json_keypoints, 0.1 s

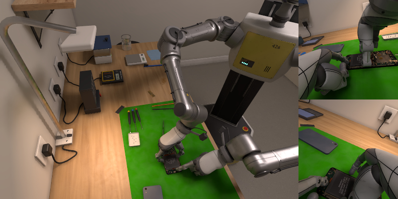R 780 -164 15, 17 23 -96, 72 -70 -4, 36, tips 13 14 126, 16 85 127, 7 48 75, -11 43 68. L 746 -79 -1, -4 -40 -92, -91 39 -13, 0, tips 27 -86 102, 31 -118 131, 6 -43 71, -11 -41 63. Camera 1126 -78 746, -59 -34 -73, -53 85 3
{"right": {"points": [760.1, -190.6, 130.3, 759.9, -144.1, 16.2, 800.0, -183.1, 14.0], "thumb": [13.4, 14.5, 125.9], "index": [16.4, 85.5, 126.6], "middle": [6.7, 47.8, 75.2], "ring": [-10.8, 43.3, 67.7]}, "left": {"points": [750.7, -30.9, 109.2, 736.7, -74.6, -2.1, 755.0, -82.4, 0.4], "thumb": [27.3, -85.6, 101.8], "index": [30.9, -118.4, 131.0], "middle": [5.5, -43.2, 70.6], "ring": [-10.8, -40.7, 63.4]}}

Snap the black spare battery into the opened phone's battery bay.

{"right": {"points": [763.8, -182.0, 133.2, 764.9, -142.8, 17.2, 799.6, -177.1, 16.2], "thumb": [14.1, 18.6, 122.4], "index": [16.6, 80.8, 123.6], "middle": [6.7, 47.2, 80.6], "ring": [-10.8, 43.1, 71.0]}, "left": {"points": [752.3, -31.9, 102.6, 735.5, -73.5, -9.1, 753.8, -81.2, -7.2], "thumb": [27.4, -85.5, 101.8], "index": [26.0, -108.8, 134.0], "middle": [5.5, -42.7, 69.9], "ring": [-10.7, -40.6, 63.0]}}
